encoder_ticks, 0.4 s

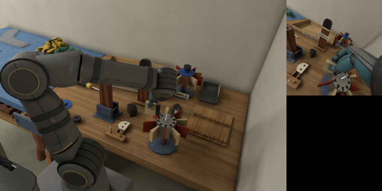R joints 73 -29 27 131 56 69 -56, 351 -68 169, 2 34 -94, 100 -5 0, 5, tips 13 29 105, 17 46 106, 4 47 106. Torso joints 441. Base. Camera -220 -282 636, 75 32 -58, 44 -90 6
2880,1716,2358,3538,2688,2830,1407,5,13,29,105,17,46,106,4,47,106,441,0,0,2048

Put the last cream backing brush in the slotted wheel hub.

2875,1698,2361,3568,2704,2796,1416,0,15,42,100,17,35,102,4,45,105,441,0,0,2048
